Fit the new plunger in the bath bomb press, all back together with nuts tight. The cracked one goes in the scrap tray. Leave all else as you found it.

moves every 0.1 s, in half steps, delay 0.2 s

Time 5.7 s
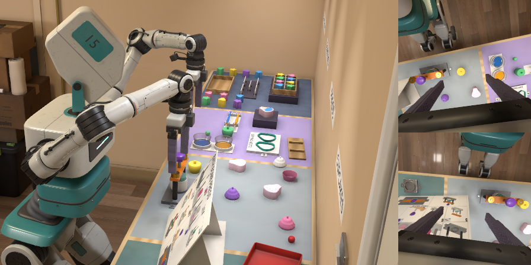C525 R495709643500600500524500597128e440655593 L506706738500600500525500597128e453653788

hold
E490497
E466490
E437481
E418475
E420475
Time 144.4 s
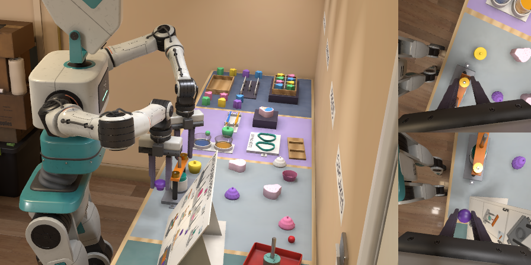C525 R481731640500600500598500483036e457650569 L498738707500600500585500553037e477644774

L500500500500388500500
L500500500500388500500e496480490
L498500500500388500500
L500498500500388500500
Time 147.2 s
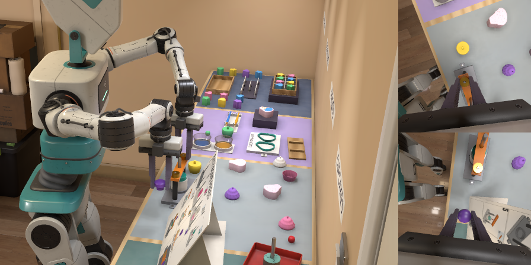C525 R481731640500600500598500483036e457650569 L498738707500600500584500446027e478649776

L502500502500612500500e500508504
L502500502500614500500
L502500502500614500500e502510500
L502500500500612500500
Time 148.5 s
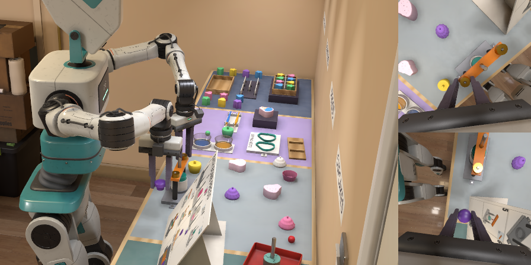C525 R481731640500600500598500483036e457650569 L498738707500600500429500430037e479654777

L500500500500388500500e500490494
L498500500500388500500
L500500500500388500500e498486498
L500500500500388500500
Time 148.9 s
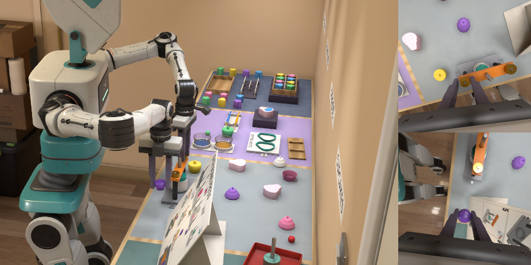C525 R481731640500600500598500483036e457650569 L498738707500600500489500401037e478652777

L500500498500388500500e500488494
L500500500500388500500
L500500500500388500500e498486494
L500500500500388500500
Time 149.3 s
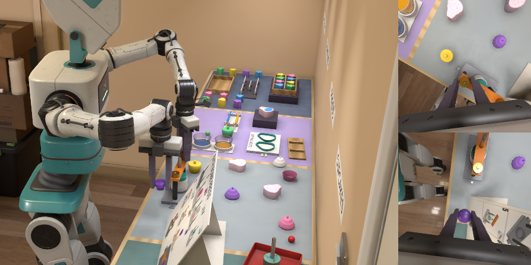C525 R481731640500600500598500483036e457650569 L498738707500600500567500426037e478649776

L500500500500388500500
L500500500500386500500e500488492
L500500500500386502500
L500498500500388500500e498482492
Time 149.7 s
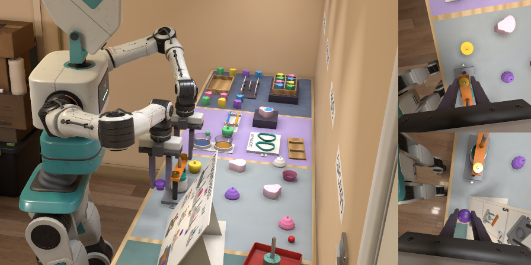C525 R481731640500600500598500483036e457650569 L498738707500600500600500502037e478646775

L500500500502388500500
L498500500500388500500e498482490
L500500500500388500500
L500500500500388500500e496480490
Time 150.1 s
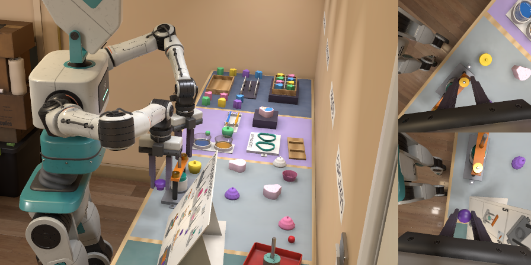C525 R481731640500600500598500483036e457650569 L498738707500600500563500577037e477643773

L500500500500388500500
L500500500500388500500
L500500500500388500500e496480490
L500500500500396500463
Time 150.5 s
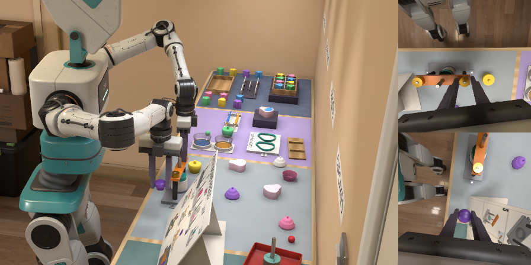C525 R481731640500600500598500483036e457650569 L498738707500600500484500599037e477639771

L500500500500434500500
hold
hold
L500500500500508500500
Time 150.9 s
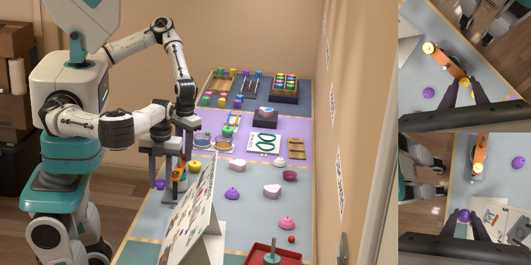C525 R481731640500600500598500483036e457650569 L498738707500600500430500571027e476636770

L500500500500544500500e500504504
L500500500498586500500
L500500500498604500500e504520512
L500500500498606500500
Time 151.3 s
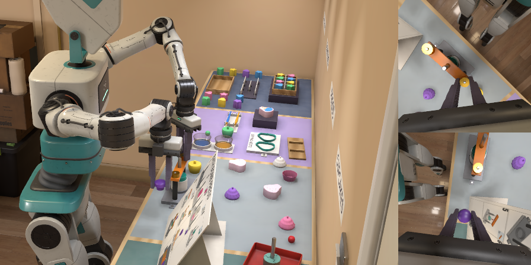C525 R481731640500600500598500483036e457650569 L498738707500600500448500585027e476638771

L500500500498606500500
L500500500498606502500e502516510
L500500500500606502500
L500500500500606500500
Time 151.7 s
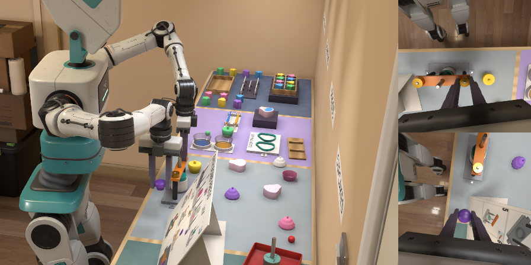C525 R481731640500600500598500483036e457650569 L498738707500600500526500597027e477642773

L500500502500606500500e502514506
L500500502500608502500
L500500502500608502500e500512510
L500500502500606502500
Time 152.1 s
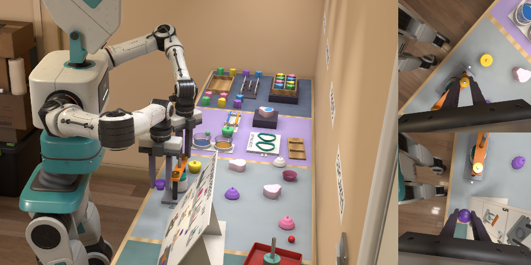C525 R481731640500600500598500483036e457650569 L498738707500600500588500548027e478645774

L500500502500606502500e502512504
L502500502500606502500
L502500502500606502500
L502500502500600502500e500508504
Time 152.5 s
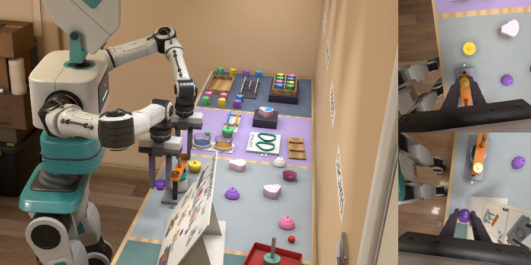C525 R481731640500600500598500483036e457650569 L498738707500600500595500469027e478648776

L502500502500562502500
hold
L502500502500502500500
hold
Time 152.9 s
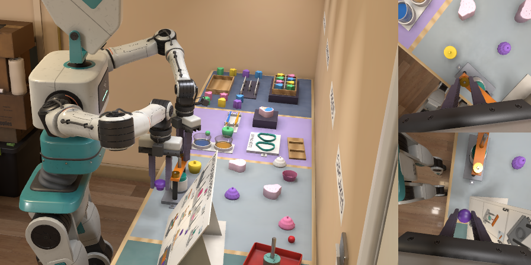C525 R481731640500600500598500483036e457650569 L498738707500600500562500422027e478649776

hold
L502500502500522500500
L502500502500546500500
L502500502500554500500
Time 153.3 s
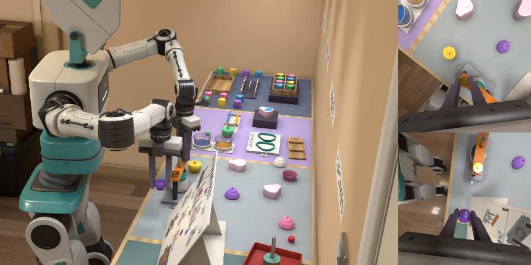C525 R481731640500600500598500483036e457650569 L498738707500600500556500417027e478650776

L502500502500554500500
L502500502500554500500e500500500
L502500500500554500500
L502500500500554500500
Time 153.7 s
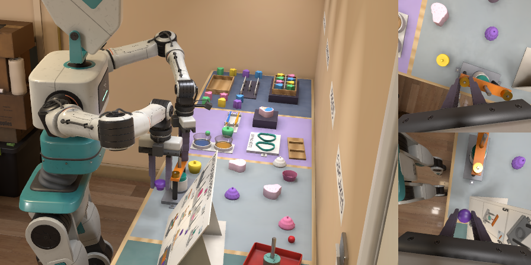C525 R481731640500600500598500483036e457650569 L498738707500600500519500402027e478651777

L502500500500554500500
L500500500500496500500
hold
hold
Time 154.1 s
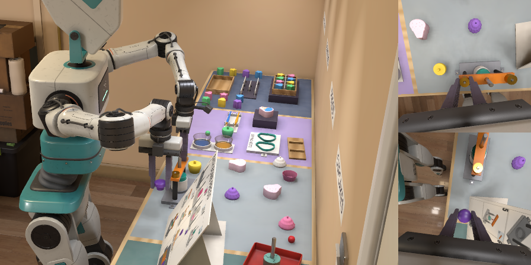C525 R481731640500600500598500483036e457650569 L498738707500600500496500400027e478652777

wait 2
L500500500500508500500
L500500500500518500519
L500500500500518500500
hold
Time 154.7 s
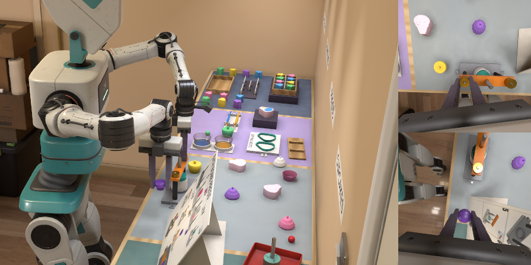C525 R481731640500600500598500483036e457650569 L498738707500600500497500400027e478653777

hold
hold
hold
L500498500
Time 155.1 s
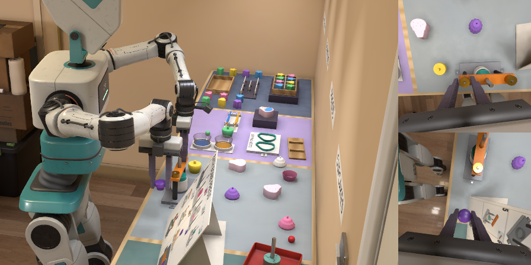C525 R481731640500600500598500483036e457650569 L498738707500600500491500400046e478653777

L500484500e498488498
R500498502 L500464500e494476502
R504496514 L500440502e490468504
R510490532 L502428514e484466514
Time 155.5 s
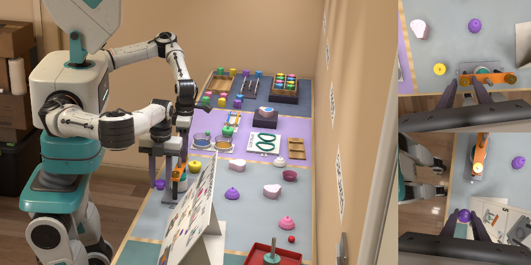C525 R481731640500600500598500483036e457650570 L498736707500600500490500400046e478650777

R517482560 L509456554e473484546
R523474584 L515494596e459508577
R530470602 L520516620e449520587
R532466612 L520520622e445520581
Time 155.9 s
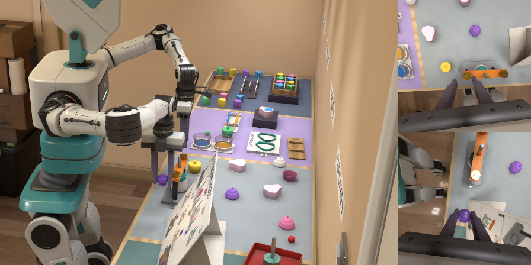C525 R483728649500600500598500483036e466646580 L499725715500600500490500400046e472647787

R532466614 L518520614
R532470610 L515518602
R525488590 L513514574
R519510566 L509508546
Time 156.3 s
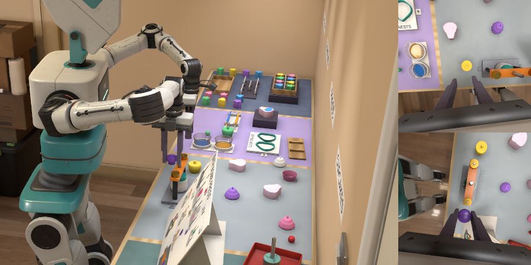C525 R490721674500600499598500483036e477642604 L504729740500600499490499400046e460652803

R512526532 L504504520
R504530508
R500520500
hold
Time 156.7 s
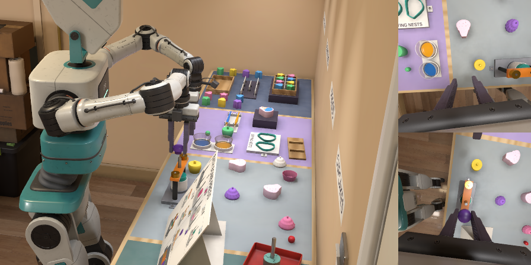C525 R494723686500600500598500483036e480645612 L505731749500600500490500400046e457654806

hold
R500500498
hold
hold
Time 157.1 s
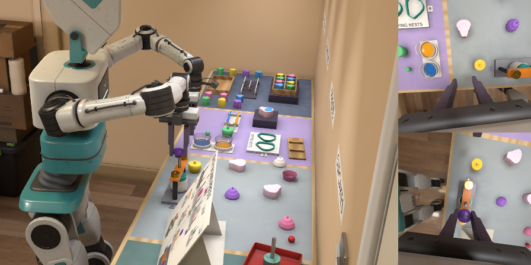C525 R494725685500600500598500483036e480645612 L505731749500600500490500400046e457653806

hold
R502502512
R504506524
R504510526
R504510520
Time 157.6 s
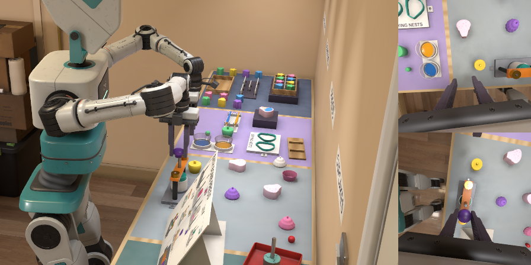C525 R494725687500600500598500483036e481646615 L505731749500600500490500400046e457653806

R502512510
R502514504
R500516500
R500516500
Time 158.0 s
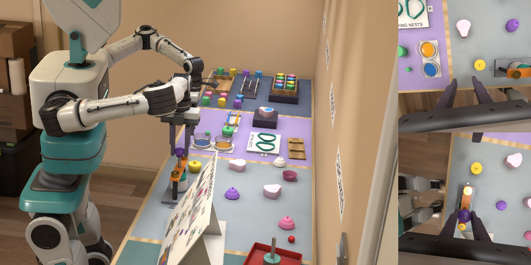C525 R495728690500600500598500483036e481648618 L505731749500600500490500400046e457653806

R500516500
R500522498
R500526498
R498528498
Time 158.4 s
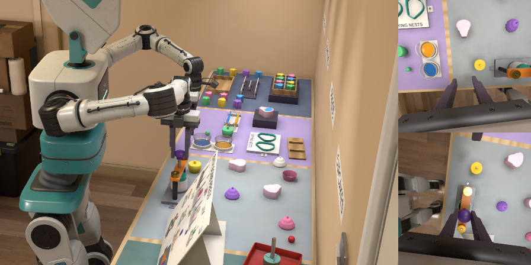C525 R495730691501600500598499483036e482649618 L505731749500600500490500400046e457653806

hold
hold
R500508498
R500502498500500502520e498492502
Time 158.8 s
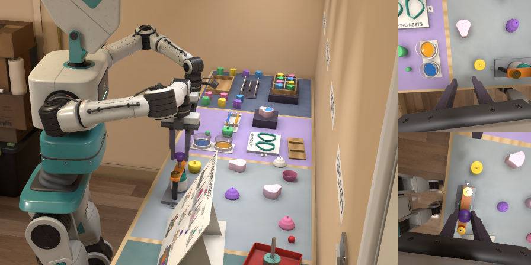C525 R495732691501600501598499482036e482649618 L505731749500600500490500400046e457653806

R500500498e498492502
R498500498498500500500e500498502
hold
hold
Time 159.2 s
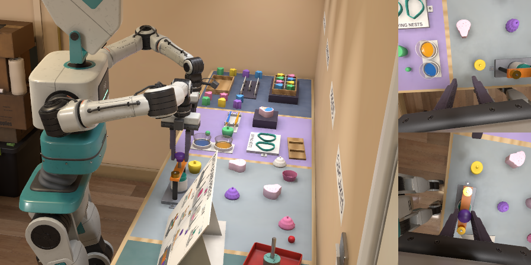C525 R495732691500600500598500482051e482648618 L505731749500600500490500400046e457654806

hold
R500496500
R500482500
R502464500
R502438500
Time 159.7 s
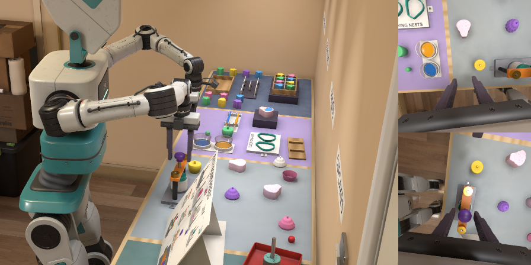C525 R495731690500600500598500482056e481648618 L505731749500600500490500400046e457653806

R498424494
R491452464
R487494426
R482530398
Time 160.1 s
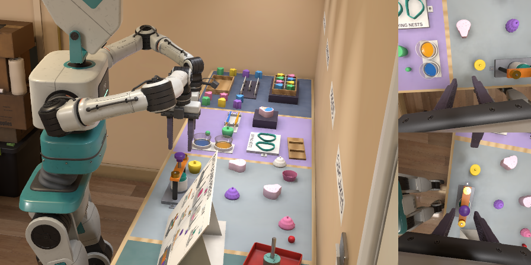C525 R495717689501600500598499483056e479642614 L505731749500600500490500400046e457653806

R480548388e470518396
R478550392e465520403
R481544404
R487532430
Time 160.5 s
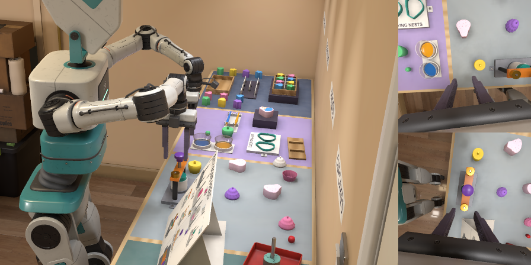C525 R491724667501600500598499483056e473645592 L505731749500600500490500400046e457654806

R493522456
R496510478
hold
R500500500
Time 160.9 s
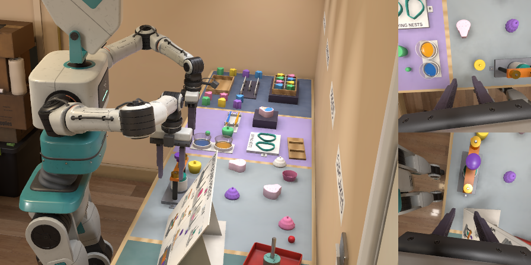C525 R488731653500600500598500482056e468649582 L505731749500600500490500400046e457653806

hold
hold
hold
hold
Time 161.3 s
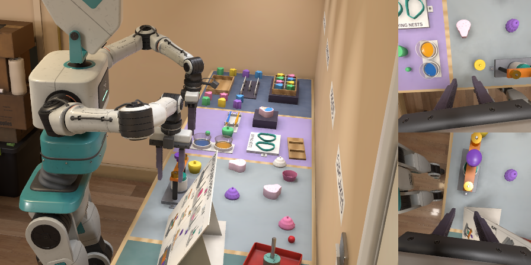C525 R488731653500600500598500482056e468649582 L505731749500600500490500400046e457653806

hold
hold
hold
hold
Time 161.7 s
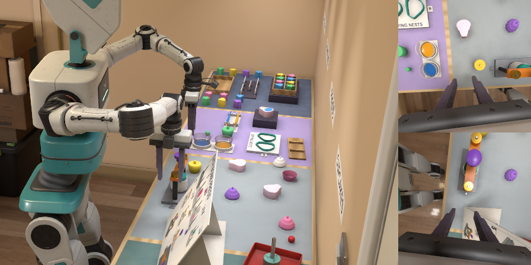C525 R488731653500600500598500482056e468649582 L505731749500600500490500400046e457653806

hold
hold
hold
